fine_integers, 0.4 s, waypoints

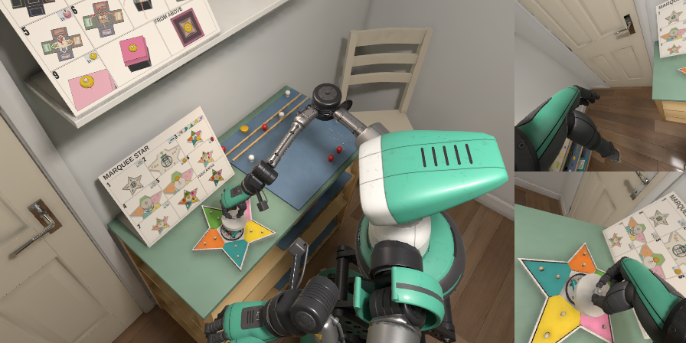R 531 -72 79, -1 0 -100, 95 31 -1, 4, tips 15 34 124, 15 61 125, 7 45 63, -10 43 56, -22 41 51. L 382 371 426, 0 0 -100, -99 -16 0, 96, tips 15 12 123, 21 -106 124, 4 -106 125, -13 -107 122, -28 -104 102. Base. Camera 317 569 1158, 13 -61 -78, -98 -20 0
53105,-7242,7934,-18345,-25371,95,379,1476,3413,12436,1540,6107,12544,666,4479,6276,-1006,4311,5554,-2179,4129,5082,38174,37131,42631,23952,-20287,17,9600,1505,1201,12308,2108,-10567,12423,400,-10621,12529,-1253,-10690,12154,-2813,-10438,10221,0,0,0

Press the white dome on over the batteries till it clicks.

53724,-5260,6486,-18084,-25478,8,0,1617,4869,11950,1744,4728,12091,661,4486,6278,-1020,4341,5533,-2136,4128,5081,38148,37087,42690,23946,-20294,26,9600,1505,1201,12308,2108,-10566,12423,400,-10620,12530,-1253,-10691,12154,-2813,-10437,10222,19,5,1
